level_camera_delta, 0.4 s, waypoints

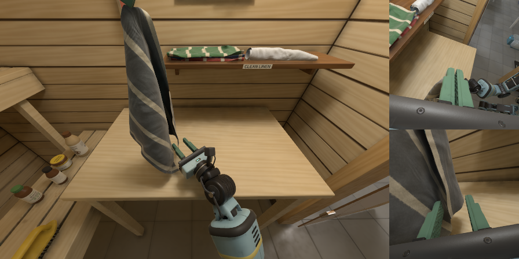R -54 370 328, -61 -4 79, 79 0 61, 37. L -114 -21 313, 82 56 14, 18 0 -98, 2. Base. Head 0 42. Camera 1261, 0 67 74, 100 0 0

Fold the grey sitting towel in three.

R500500500500500500463 L500500500500500500503 B500500500 E499500
